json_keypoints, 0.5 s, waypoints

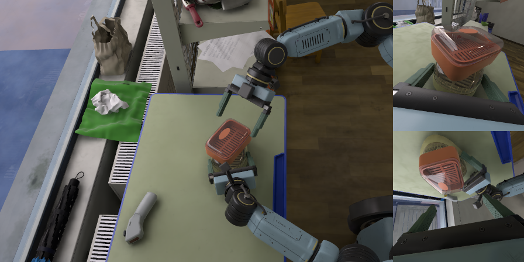R 613 -193 167, 43 59 -68, -82 58 -1, 110. L 640 -153 26, 22 -90 -37, -97 -24 1, 108. Camera 548 415 994, 17 -56 -81, -99 -11 -14
{"right": {"points": [561.5, -263.8, 248.8, 666.2, -230.4, 167.8, 560.0, -155.4, 165.9]}, "left": {"points": [614.3, -44.2, 70.4, 578.1, -168.0, 27.1, 702.8, -137.4, 25.6]}}

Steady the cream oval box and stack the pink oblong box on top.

{"right": {"points": [557.3, -263.7, 255.0, 661.8, -230.2, 173.8, 555.5, -155.3, 172.1]}, "left": {"points": [606.8, -15.9, 83.3, 569.7, -139.8, 39.8, 695.9, -109.0, 38.4]}}
